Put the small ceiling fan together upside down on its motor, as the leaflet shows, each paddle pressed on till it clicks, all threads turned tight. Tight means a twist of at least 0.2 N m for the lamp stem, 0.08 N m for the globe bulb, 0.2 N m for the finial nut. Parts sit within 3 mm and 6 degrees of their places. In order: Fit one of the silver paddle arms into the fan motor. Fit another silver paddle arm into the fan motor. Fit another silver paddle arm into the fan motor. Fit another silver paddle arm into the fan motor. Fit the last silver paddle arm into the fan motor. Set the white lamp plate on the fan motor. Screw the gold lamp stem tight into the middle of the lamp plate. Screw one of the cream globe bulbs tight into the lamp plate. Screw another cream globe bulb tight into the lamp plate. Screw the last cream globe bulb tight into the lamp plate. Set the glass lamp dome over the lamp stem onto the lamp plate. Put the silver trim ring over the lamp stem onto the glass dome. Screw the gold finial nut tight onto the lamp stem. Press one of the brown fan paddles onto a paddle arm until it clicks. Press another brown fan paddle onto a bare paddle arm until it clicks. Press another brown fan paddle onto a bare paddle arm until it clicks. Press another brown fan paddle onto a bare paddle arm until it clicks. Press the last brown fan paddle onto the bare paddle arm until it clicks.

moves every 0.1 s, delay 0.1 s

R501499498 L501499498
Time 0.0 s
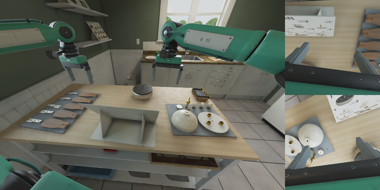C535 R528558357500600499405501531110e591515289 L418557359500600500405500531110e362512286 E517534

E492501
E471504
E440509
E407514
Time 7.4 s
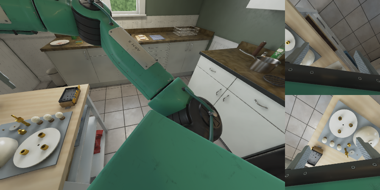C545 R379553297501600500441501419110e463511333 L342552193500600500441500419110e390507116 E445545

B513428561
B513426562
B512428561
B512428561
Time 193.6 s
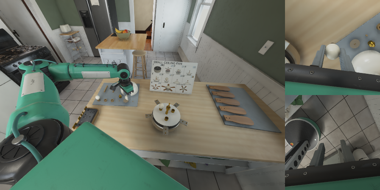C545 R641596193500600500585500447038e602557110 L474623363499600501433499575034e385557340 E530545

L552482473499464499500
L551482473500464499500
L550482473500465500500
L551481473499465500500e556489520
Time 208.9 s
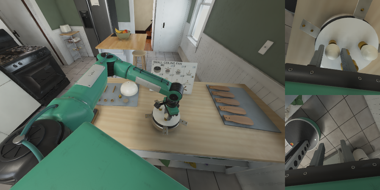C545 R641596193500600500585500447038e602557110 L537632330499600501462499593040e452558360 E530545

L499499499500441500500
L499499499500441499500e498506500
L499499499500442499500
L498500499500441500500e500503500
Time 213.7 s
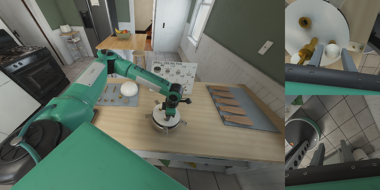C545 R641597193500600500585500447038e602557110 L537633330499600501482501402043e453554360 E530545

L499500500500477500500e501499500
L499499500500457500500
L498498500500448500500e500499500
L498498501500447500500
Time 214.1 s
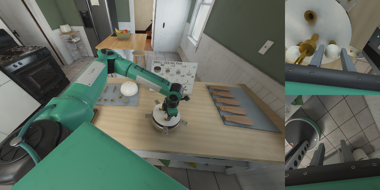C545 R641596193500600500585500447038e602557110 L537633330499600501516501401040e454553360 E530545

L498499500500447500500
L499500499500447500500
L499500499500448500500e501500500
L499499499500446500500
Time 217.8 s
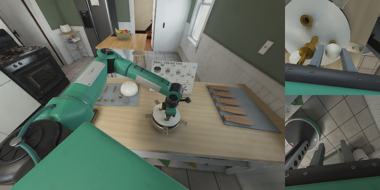C545 R641596193500600500585500447038e602557109 L537632330499600501488501401040e453552360 E530545

L499458500
L496449500500499500500e494471497
L486450506501493500500
L472461512500486500500
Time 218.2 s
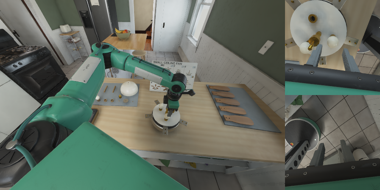C545 R641596193500600500585500447038e602557109 L537616330499600501489501401049e451544360 E530545

L457483518500478500500
L446502523500472500500e443502495
L442512525500469500500e439506491
L443513525500469500500e441509487
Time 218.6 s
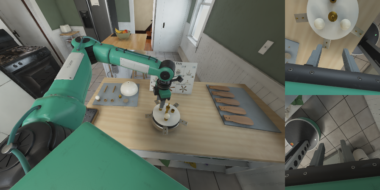C545 R640596193500600500585500447038e602557110 L521607337500600501520501402049e431540358 E530545

L443513524500469500500e441512483
L444513523500469500500e442512479
L444514524500469500500e446513476
L443513525500469501500e448513473
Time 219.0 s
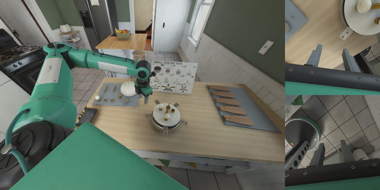C545 R641596193500600500585500447038e602557109 L496613349500600501563500422049e404544351 E530545

L443513525500469501500e452514471
L443514524500470500500e455514468
L443514524500470500500e459512467
L444513525501469501500e466511469
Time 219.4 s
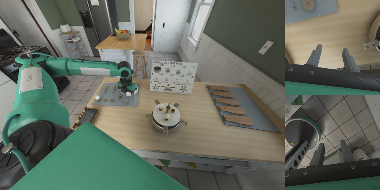C545 R641596193500600500585500447038e602557109 L472620360500600500591500459049e382551338 E530545

L444513524500469501500
L444513524500470500500
L444513525500470500500
L444513524500469501500
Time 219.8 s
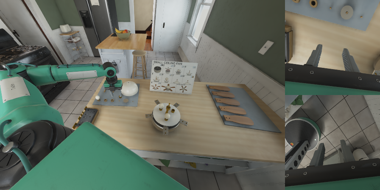C545 R641596193500600500585500447038e602557110 L444627373501600500599499511049e366556322 E530545

L444513524501469501500
L445514524501470501500
L445515524500470500500
L446517523500470500500
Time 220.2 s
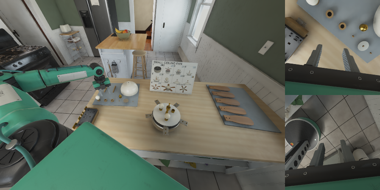C545 R641596193500600500585500447038e603557110 L423632383500600500586500550049e362558316 E530545

L449519522501472501500
L456520519501476501500
L466518514500481500500
L477513510500487500500
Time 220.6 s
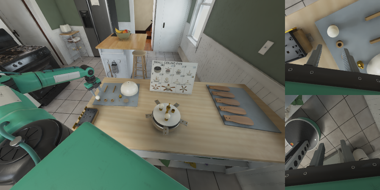C545 R641596193500600500585500447038e603557110 L399642394500600500555500584049e361558314 E530545

L488506505
hold
L500499499501500500500
L500499499
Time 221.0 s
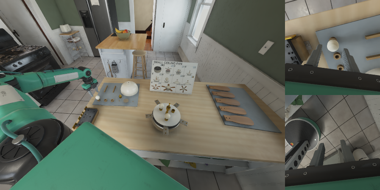C545 R641596193500600500585500447038e603557110 L395645396500600499548500588049e361558315 E530545

L500500499
L504508498500498500500
L507517498500496500500
L505520498
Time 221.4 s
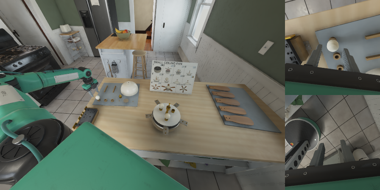C545 R641596193500600500585500447038e603557110 L395646396500600500546500589049e362559315 E530545

L502519499500499500500
L500516499
L501513499
L500508498
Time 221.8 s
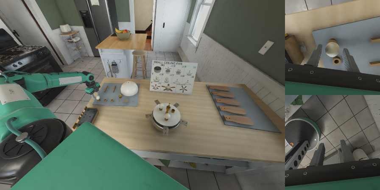C545 R641596193500600500585500447038e603557110 L397655396500600500544500590049e364559319 E530545

hold
hold
L500498499500500500481
hold
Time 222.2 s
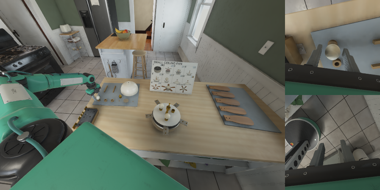C545 R641596193500600500585500447038e603557110 L397657396500600500544500590049e364559319 E530545

hold
hold
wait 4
L501500498
L502500498
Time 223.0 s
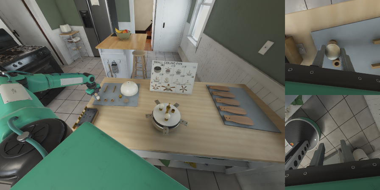C545 R641596193500600500585500447038e603557110 L397657396500600500544500590034e364559319 E530545

hold
L501500499500500500500
hold
L500499499
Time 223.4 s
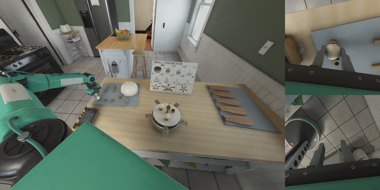C545 R641596193500600500585500447038e603557110 L397657396499600500544500590034e364559320 E530545

L500490499
L501477498500499500500
L512466495500493500500
L527462491500486500500
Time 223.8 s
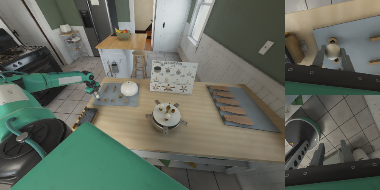C545 R641596193500600500585500447038e603557109 L398651395500600500542500591034e363559317 E530545

L541467486500479500500
L551475483500474500500
L556479483500471500500
L558479482500470499500
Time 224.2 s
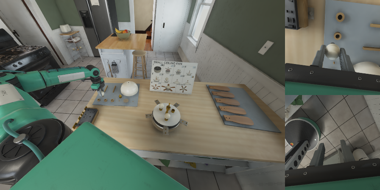C545 R641596193500600500585500447038e603557110 L417638389499600501509499600034e362558317 E530545

L556480481499470499500
L556480481499470499500e516496522
L557480481500470499500
L557480481500470499500
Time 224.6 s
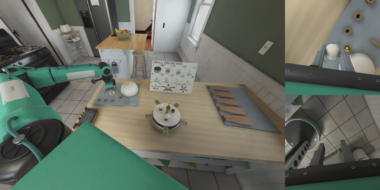C545 R641597193500600500585500447038e602557110 L445629380500600501459499591034e370558327 E530545

L556480481499470499500
L555480482499470499500
L555480482499470500500
Re500500499 L557480482500470500500e540482531
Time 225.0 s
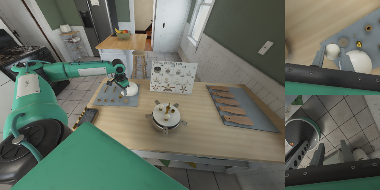C545 R641597193500600500585500447038e602557110 L470620372500600500423500564034e383557339 E530545

L557480481500470499500e542478529
L555479482500470499500e543484526
L555480481499470500500e546488525
L556480482499470499500e551488523
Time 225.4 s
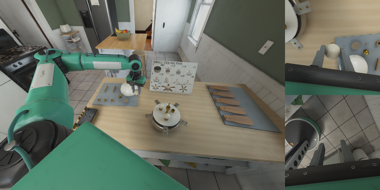C545 R641596193500600500585500447038e602557110 L492612364500600501404500528034e397549348 E530545

L555480483500470499500e552487519
L555479482500470499500e554487516
L556479481500470499500e556487513
Re502503501 L555480482500470500500e556486509
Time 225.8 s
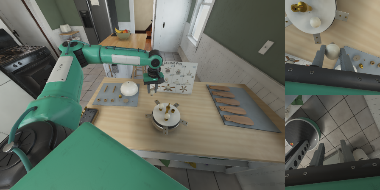C545 R641596193500600500585500447038e602557109 L517603356500600500401500483034e421544357 E530545

L554482482499470500500e557487505
L555485482500470499500e557488501
L548505484500474499500e551496499
L537529487500480499500
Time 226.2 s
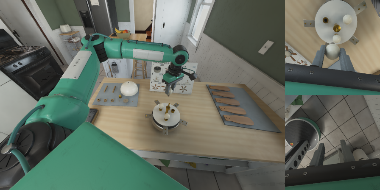C545 R641596193500600500585500447038e602558109 L541596348500600500419500441034e446537359 E530545

L524543492500486499500
L515549495500490499500
L508543497500494499500
L504532498500497499500
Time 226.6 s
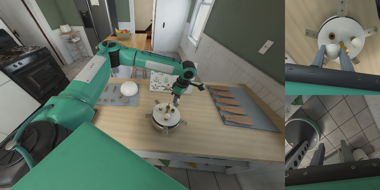C545 R640596193500600500585500447038e602558109 L552615345500600500432500426034e460544358 E530545

L501517498e505507500
hold
L498500499
L498500500500499500500
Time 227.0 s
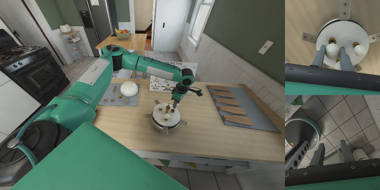C545 R641596193500600500585500447038e601558109 L553622344501600500433501425034e462549359 E530545

hold
L499499500500500500500
hold
hold
L497499499
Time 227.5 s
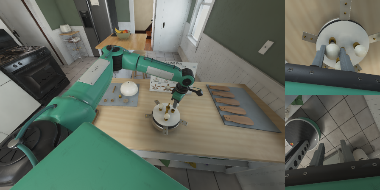C545 R641596193500600500585500447038e602558109 L553622344500600500434500425034e463549359 E530545

hold
L497499500
hold
hold
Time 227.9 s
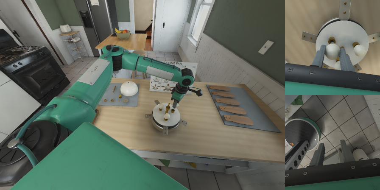C545 R641596193500600500585500447038e602558109 L553622344500600500434500425034e462549359 E530545

L499507501501500500500
L498514502501500501500
L498516501501500501500
L498513500
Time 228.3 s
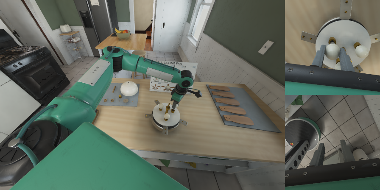C545 R641596193500600500585500447038e602558110 L552626345499600501434500425034e463551359 E530545

L498511499
L498509499
L499505500
hold
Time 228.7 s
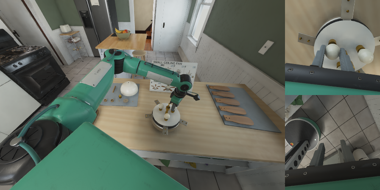C545 R641596193500600500585500447038e602558109 L552631345499600502434501425034e463553359 E530545

hold
hold
L499500499500523500500e500500500
L499500499500547500500
L499500499500556500500e500501500
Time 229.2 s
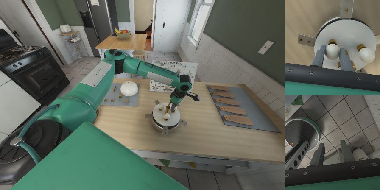C545 R641596193500600500585500447038e602558110 L552631345499600502425501434034e464553359 E530545

L499500499500556500500
L499500499500556500500e500501500
L499500499500556500500
L499500499500556500500e500501500
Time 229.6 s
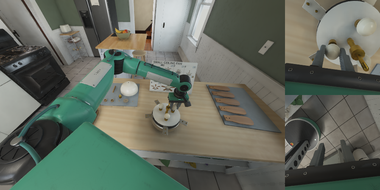C545 R641596193500600500585500447038e602558109 L552631345500600502401500514034e463553359 E530545

L499500499500556500500
L499500499500556500500e500501500
L499500499500556500500
L499500499500555500500e501502500
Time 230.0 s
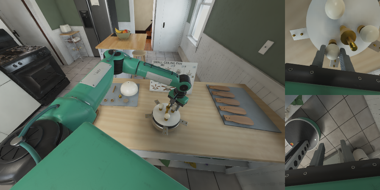C545 R641596193500600500585500447038e602558109 L552631345500600501446499584034e463554359 E530545

L499500499500556500500
L499500499500556500500e501502500
L499500499500556500500
L499500499500556500500e503501499
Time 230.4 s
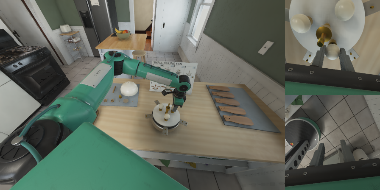C545 R641597193500600500585500447038e601558109 L552632345500600501537499593034e463556359 E530545

Re503503502 L499500499500556500500
L499500499500556500500
L499500499500556500500
L499500499500555500500e501502500
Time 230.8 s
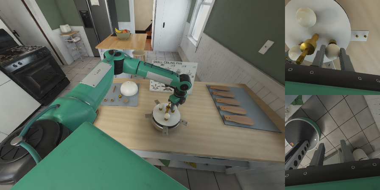C545 R641596193500600500585500447038e602557109 L552631345499600500590501543034e463554359 E530545

Re502500501 L499500499500556500500
L499500499500556500500e501500500
Re502501500 L499500499500556500500
L499500499500556500500e501501500
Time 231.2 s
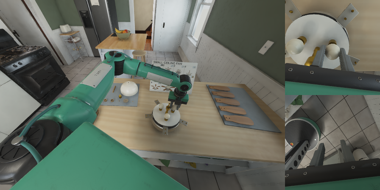C545 R641597193500600500585500447038e601557109 L552632345499600501592501461034e463556359 E530545

Re503503502 L499500499500556500500
L499500499500556500500e501500500
L499500499500553500500
L499500499500532500500
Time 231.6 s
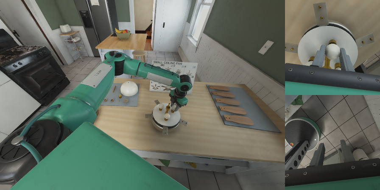C545 R641597193500600500585500447038e601557109 L552632345499600502521502402034e463556359 E530545

L499499499500511500500
hold
hold
L499499499500499500510
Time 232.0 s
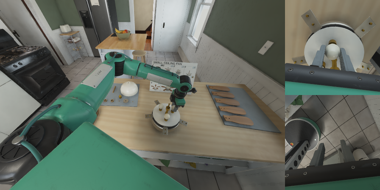C545 R641597193500600500585500447038e601557109 L552632345499600502501502400034e463556359 E530545

L499499500500499500507
hold
hold
L498499500500496500500
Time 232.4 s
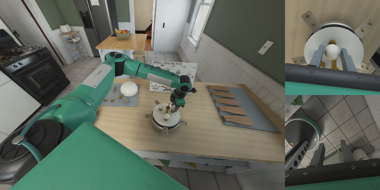C545 R641597193500600500585500447038e601557109 L552632345498600502502502400041e463556359 E530545

Re503500501 L498500500500475500500e501498500
L498500499500453499500
L499499499500443499500e499500500
L499498499500441500500
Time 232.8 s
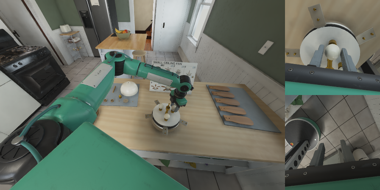C545 R640597193500600500585500447038e601557109 L552632345499600501537502407041e463556359 E530545

L499498500500441500500e500500500
L499499500500442500500
L498500499500442500500e500499500
Re502502501 L498500499501441500500
